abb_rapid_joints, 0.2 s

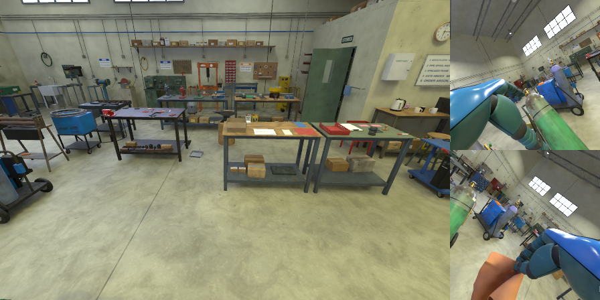R joints 46 69 -8 128 55 -85 46, 560 -240 458, 40 4 -91, 91 8 40, 0, tips 19 38 125, 22 53 126, 8 48 124. L joints 35 98 -33 129 23 -57 104, 599 361 381, 63 -3 -77, -71 -41 -57, 96, tips 15 12 123, 21 -106 124, 4 -106 125. Torso joints 671. Base. Camera -57 -1839 988, 87 -23 -43, -26 -97 0
T_ROB_R: MoveAbsJ [45.7,69.4,-8.1,127.7,55.2,-85.3,46.4], vmax, fine, tool0;
T_ROB_R: g_MoveTo 0.0;
T_ROB_R: Set_thumb [19.2,38.4,124.6];
T_ROB_R: Set_index [22.3,52.6,126.3];
T_ROB_R: Set_middle [7.5,48.0,123.6];
T_ROB_L: MoveAbsJ [34.9,97.9,-33.2,128.9,22.7,-57.1,103.6], vmax, fine, tool0;
T_ROB_L: g_MoveTo 96.0;
T_ROB_L: Set_thumb [15.2,12.0,123.1];
T_ROB_L: Set_index [21.2,-105.7,124.2];
T_ROB_L: Set_middle [4.1,-106.2,125.3];
Set_torso [671.2];
Set_base [0.0,0.0,0.0];

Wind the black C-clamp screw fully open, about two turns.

T_ROB_R: MoveAbsJ [45.8,69.5,-8.1,127.7,55.2,-85.4,46.5], vmax, fine, tool0;
T_ROB_R: Set_thumb [19.3,73.7,106.8];
T_ROB_R: Set_index [18.2,27.6,113.8];
T_ROB_R: Set_middle [5.4,39.2,119.0];
T_ROB_L: MoveAbsJ [34.7,98.1,-33.2,129.0,22.6,-57.0,103.8], vmax, fine, tool0;
Set_base [53.0,-0.3,-4.4];
